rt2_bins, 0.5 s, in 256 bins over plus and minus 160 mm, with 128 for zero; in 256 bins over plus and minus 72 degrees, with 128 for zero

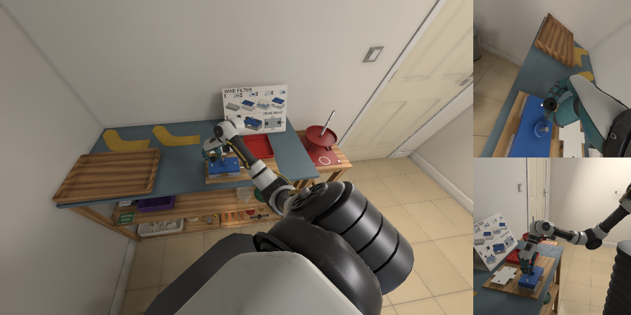R 506 -293 935, 0 0 -100, 72 69 0, 23, tips 14 28 124, 24 66 125, 6 67 125, -10 43 56, -22 42 51. Base. Head -41 50. Camera 51 -55 1539, 49 -42 -77, -65 -76 0

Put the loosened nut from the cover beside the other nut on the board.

0 104 106 133 128 128 93 232 128 128 128 128 128 128 128 128 128 128 128 128 128 128 128 128 128 128 128 128
